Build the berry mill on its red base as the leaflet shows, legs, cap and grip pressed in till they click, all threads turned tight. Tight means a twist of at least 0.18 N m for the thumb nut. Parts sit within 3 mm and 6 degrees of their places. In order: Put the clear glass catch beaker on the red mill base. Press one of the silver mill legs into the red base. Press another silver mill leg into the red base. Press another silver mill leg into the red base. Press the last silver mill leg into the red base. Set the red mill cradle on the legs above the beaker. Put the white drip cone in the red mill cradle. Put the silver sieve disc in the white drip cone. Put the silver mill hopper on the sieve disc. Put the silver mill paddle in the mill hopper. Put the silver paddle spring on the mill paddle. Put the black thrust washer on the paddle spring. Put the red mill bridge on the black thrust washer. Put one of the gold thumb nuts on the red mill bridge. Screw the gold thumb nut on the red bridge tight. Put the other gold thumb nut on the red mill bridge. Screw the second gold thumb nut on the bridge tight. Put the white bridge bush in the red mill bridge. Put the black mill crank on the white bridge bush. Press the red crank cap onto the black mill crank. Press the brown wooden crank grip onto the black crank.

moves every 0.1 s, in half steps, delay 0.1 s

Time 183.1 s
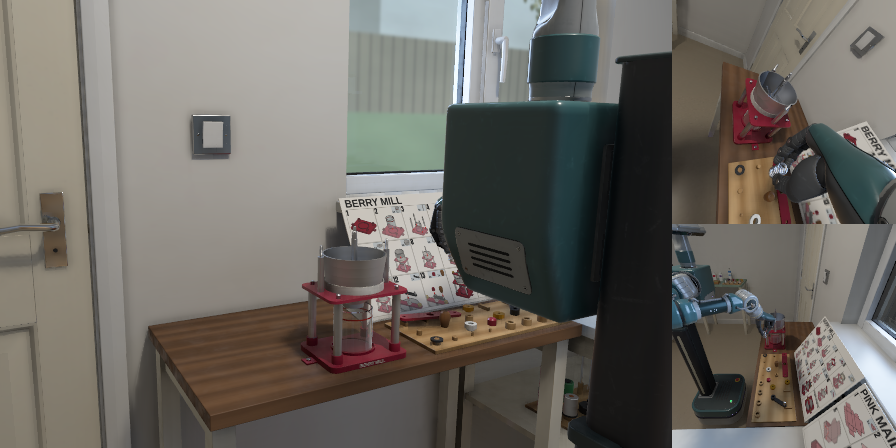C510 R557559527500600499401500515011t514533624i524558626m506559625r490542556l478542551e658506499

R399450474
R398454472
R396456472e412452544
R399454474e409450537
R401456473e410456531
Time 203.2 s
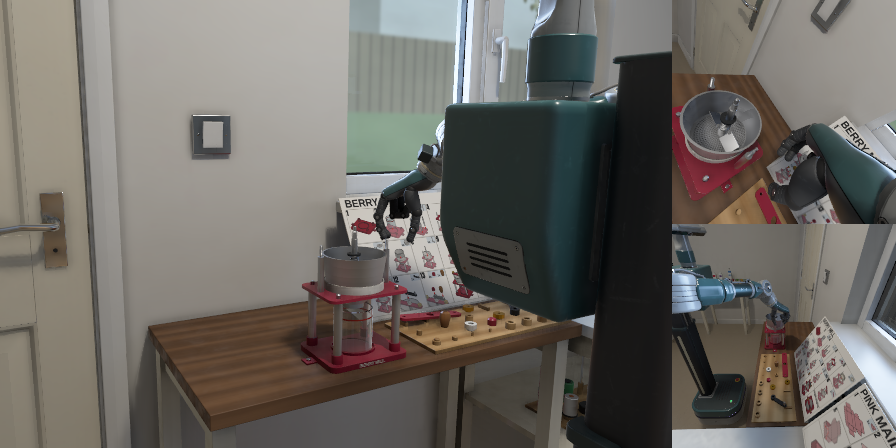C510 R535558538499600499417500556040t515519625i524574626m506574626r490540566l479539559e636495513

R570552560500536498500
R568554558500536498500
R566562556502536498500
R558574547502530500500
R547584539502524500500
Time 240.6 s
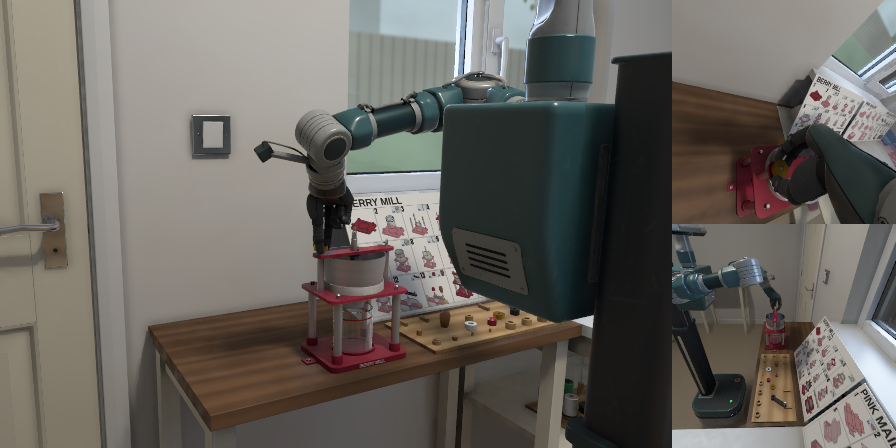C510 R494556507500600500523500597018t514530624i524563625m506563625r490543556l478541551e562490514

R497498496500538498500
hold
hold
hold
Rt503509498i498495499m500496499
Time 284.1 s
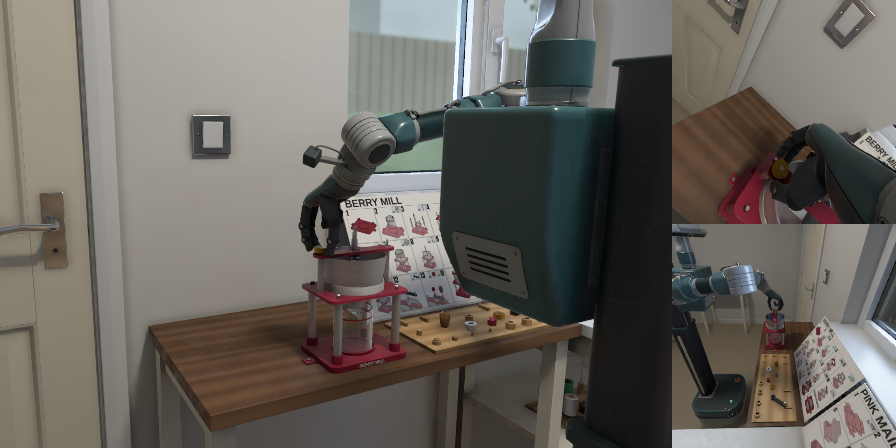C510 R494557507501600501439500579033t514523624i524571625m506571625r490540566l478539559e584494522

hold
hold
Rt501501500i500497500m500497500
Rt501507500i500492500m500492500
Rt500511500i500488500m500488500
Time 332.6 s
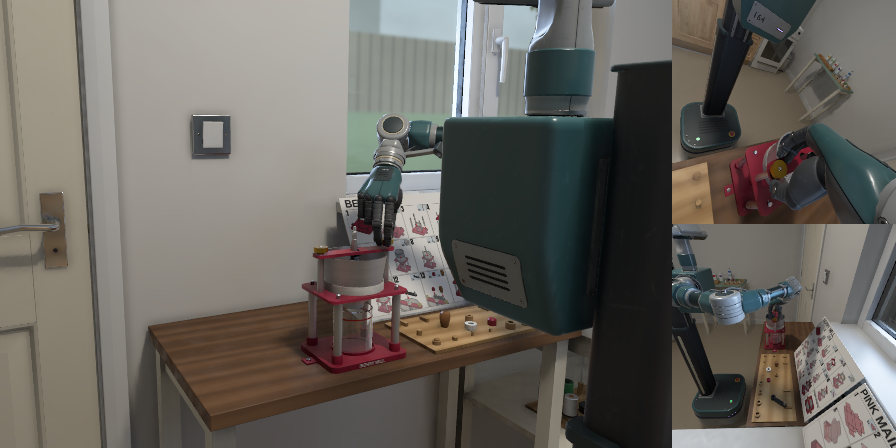C510 R525556524500600499474499403032t515523624i523571626m506570625r490540566l478539560e605511524

hold
hold
Rt500502500i500496500m500497500
Rt500508500i500491500m500491500
R500498498t500504500i500496500m500497500
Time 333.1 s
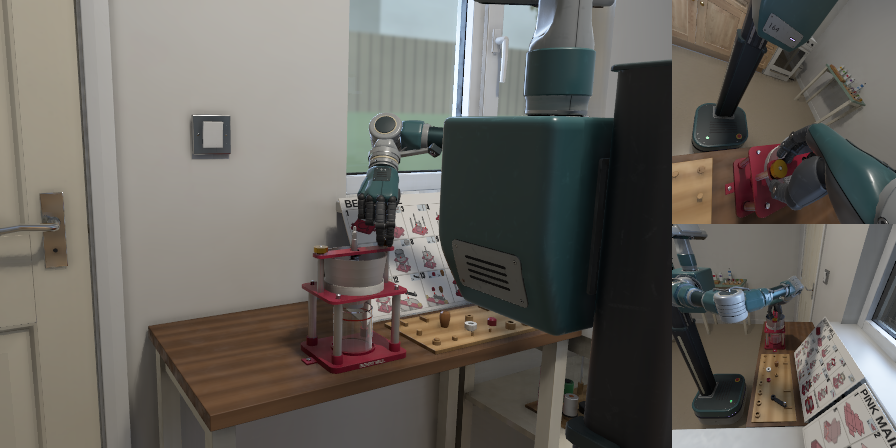C510 R526556525501600500481500402032t515523624i523570626m506570625r490540566l478539560e602511525

Rt500506499i500497499m500497499r500500499l501500499
Rt501508498i500496498m500497498r500500497l501500497
Rt501513497i499493498m500494498
R499498496502508500500t501511497r500500497
R501498496502544500500t501512497i499492498m499494498r500500497l501500498e544494495
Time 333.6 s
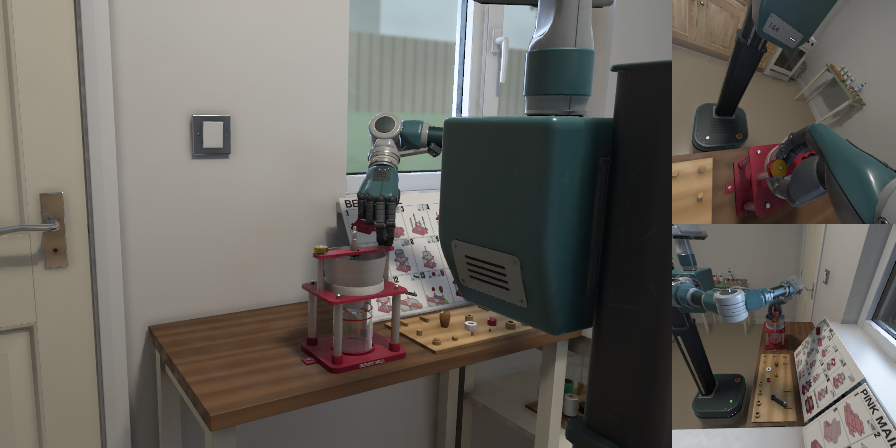C510 R526556525501600500481500402020t515530624i524565625m507564625r490540564l479539557e602511525

R501500496502584500500i499492498m499494498l501500498
R503500495500608502500r500500497l501500498
R503500495500614502500r500500497l500500498e601486476
R503500495500612502500
R501500494500608502500t504512497r500501497l500500498e573468472
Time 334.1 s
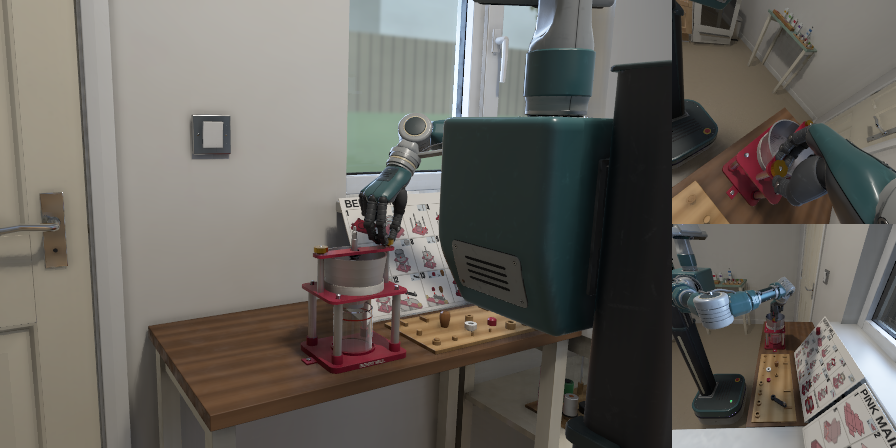C510 R526556525502600500424502436019t513530624i524564625m506563625r490540560l479539555e620509522

R501500494500600502500e555464475
R499498494500592502500
R499500492500586502500r499501499l500501499
R499500492500584500500e501466492
R497500492500584500500e486462498
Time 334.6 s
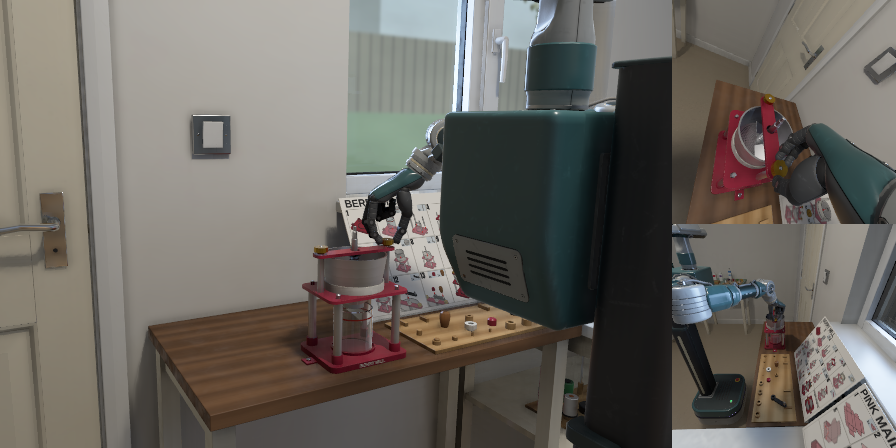C510 R527556524501600500401501515019t513530624i524564625m506564625r490540557l479540552e632501516

R497500492500586500500t505512497r500502499l500501499e466462503
R495500493502592500500
R495500495502598498500
R493500495500606498500
R493500495500612500500e389470516
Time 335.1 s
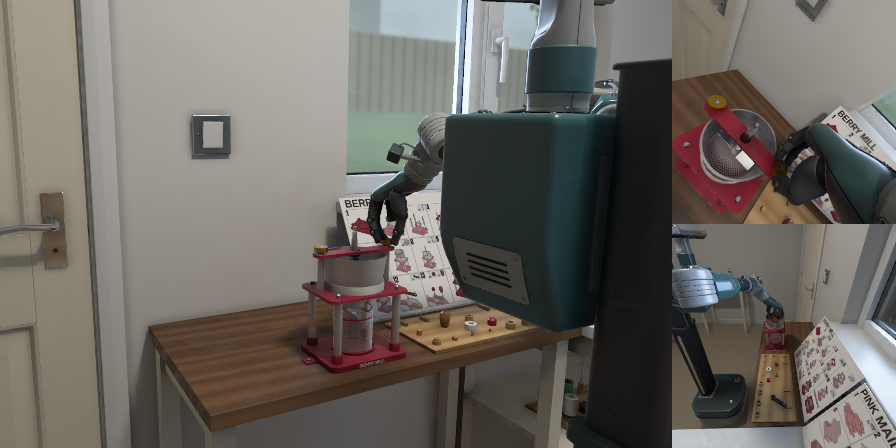C510 R526556524500600500440501580019t514531624i524564625m506564625r490543556l478541551e622492518

R493500495502614498500
R495500497502614498500
R495500497500614498500e390484497
R495500495500602498500e404462483
R495500495501562496500
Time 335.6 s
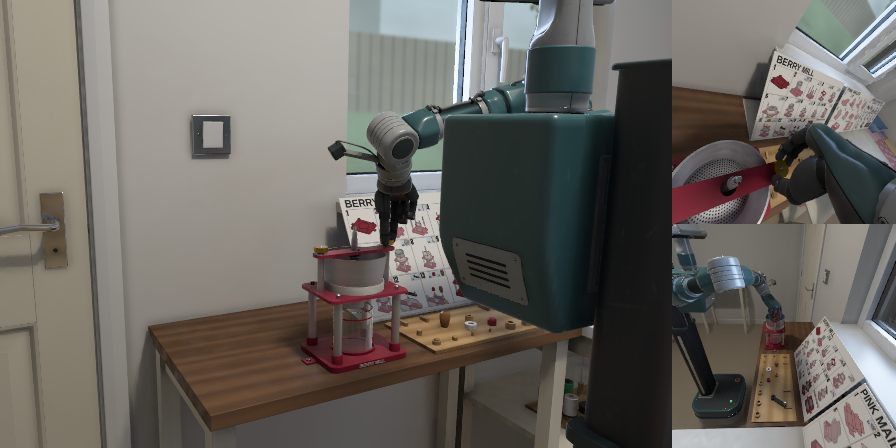C510 R526556524499600500532500595018t515531624i524564625m506564625r490543556l478541551e595487520

hold
Ri499492498m500492497
R497500496500500500500
Rt502510497i499493498m500493498
Rt501505499i499497499m500497499
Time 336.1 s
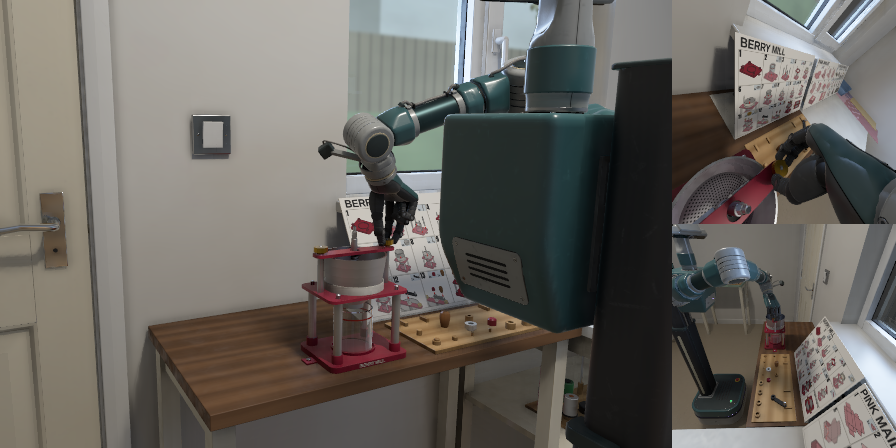C510 R526556524501600501557499582018t516531624i524564625m506565625r490543556l478541551e588483518

Rt500499500i500501500m500501500
R497498494i500501500m500501500
Rt500498500i500502500m500502500
Rt500498500i500502500m500502500
Rt500496500i500503500m500503500
R500500498t500495500i500504500m500504500r500500503l500500503
R500500498t500495500m501504500r500499504l500499503
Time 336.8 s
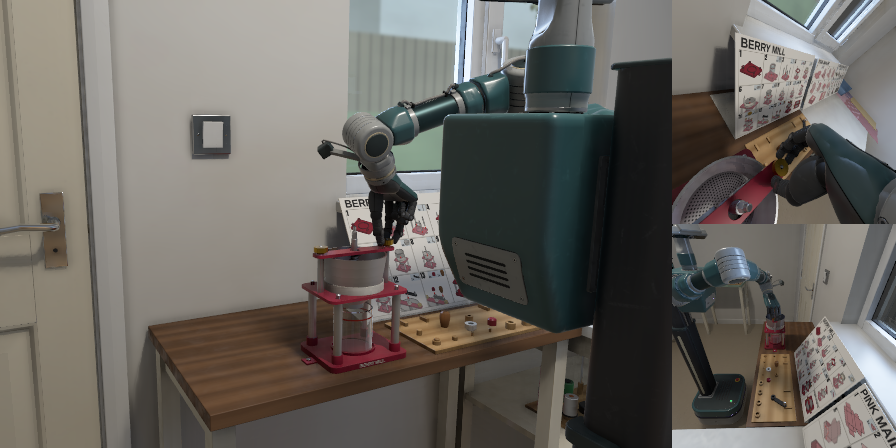C510 R525555524501600501557499582025t515528624i524568626m505569625r490543556l478541551e587483518

Ri500501500m501501500r500498507l501498506
Rr500499504
R500500498500468500500r500501504l500500503e522494500
R500500498500426500500m500499500r500500502l500500502
R503498495500396502500r500500502l500500502
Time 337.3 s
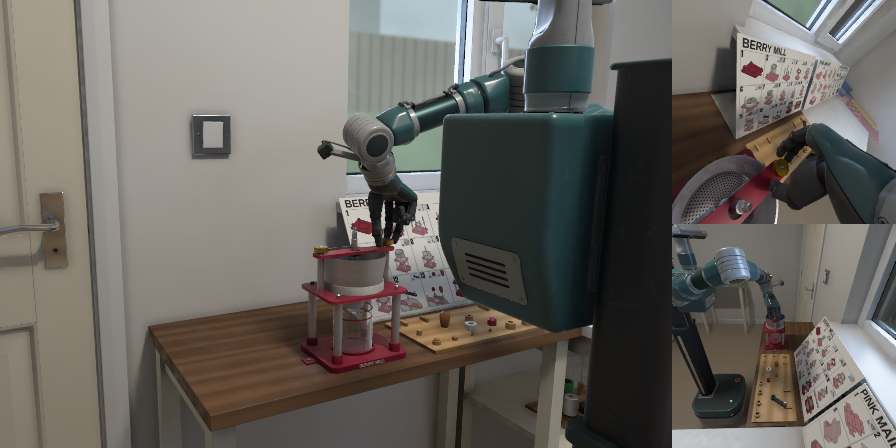C510 R525556524501600500551499586032t515524624i524571626m506571625r490541563l479539557e589483518

R503498495500388502500e609510501
R502498498500386502500r500499501
R502498498502386500500r500499501e618526489
R502498498502390500500
R502498498500396502500r500500501e592526481
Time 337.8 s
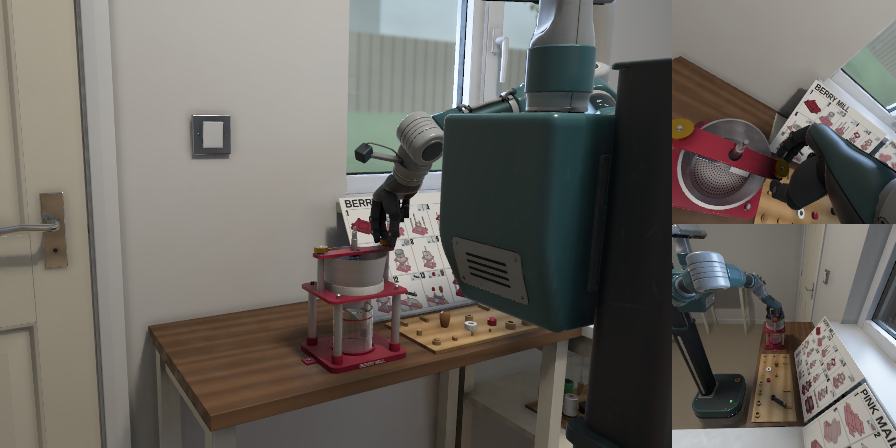C510 R526556524501600500461501592032t515524624i524571626m506570625r490541565l478539559e614486518

R500498498500404502500
R500496500500414502500e550516486
R500498500500422502500
R500498502498424502500
R498500500498424502500e510552511
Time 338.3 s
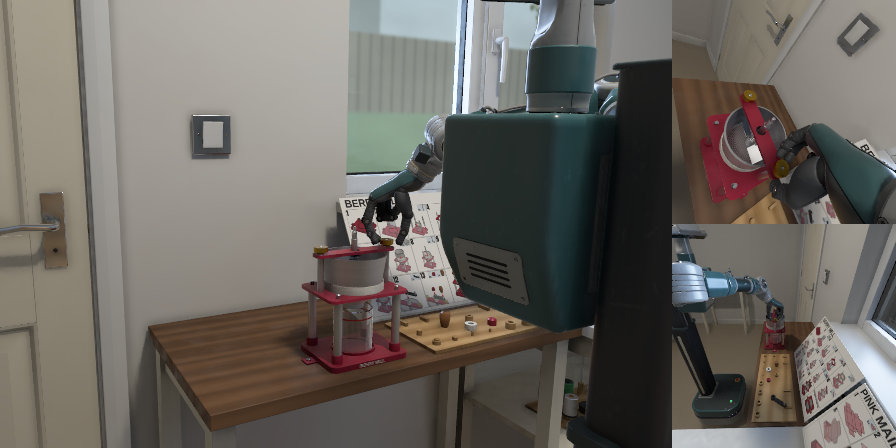C510 R526556524502600500406501535032t515524624i524571626m506570625r490540566l478539559e629490515

R498500500500422502500e499572518
R500500500502414500500e482590525
R500500500502402500500
R498500500500390498500
R496498499500386500500
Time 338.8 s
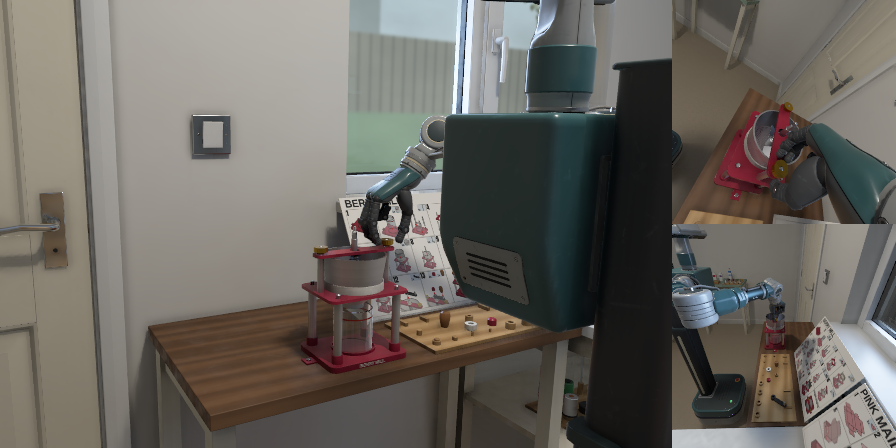C510 R526556524501600500407501464032t515524624i524570626m506570625r490540566l478539559e627507519

R495498497500386500500
R497500496500386498500e398508518
R498500498500410498500
R498498498502452498500
hold
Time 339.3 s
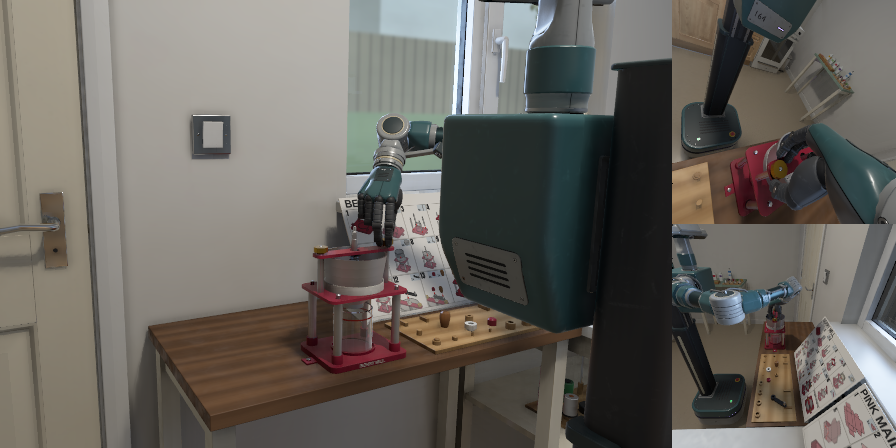C510 R526556524500600500474500403032t515524624i524570626m506570625r490540566l478539559e605511525

R502498498502498498500
hold
hold
hold
hold
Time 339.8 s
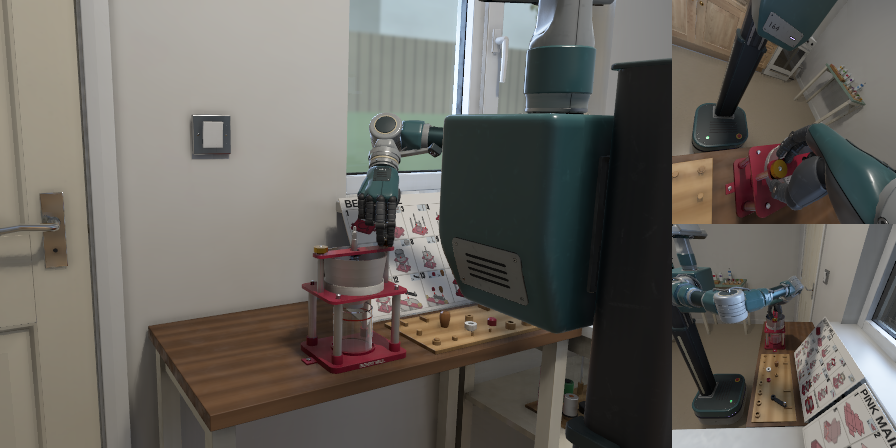C510 R526556525501600500481500402032t515524624i524570626m506570625r490540566l478539559e602511525

Rt500505500i500494500m500494500
Rt500510500i500489500m500489500
Rt500503499i499498499m500498499
Rt501507498i499496498m500497498r500500498l501500499
Rt501511497i498495498m500496497r500500497l501500497
